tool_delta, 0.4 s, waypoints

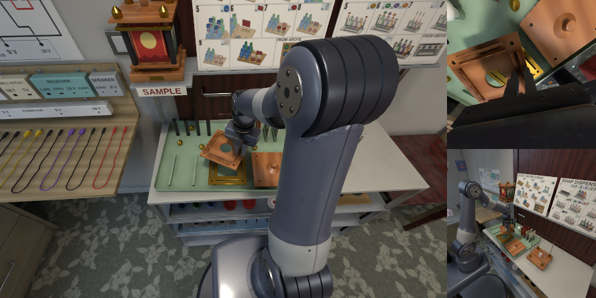R 64 568 441, 0 100 0, 90 0 -44, 14. Base. Camera 691, 0 78 62, 100 0 0

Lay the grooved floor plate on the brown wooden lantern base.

R566618441500500542486 B500500500
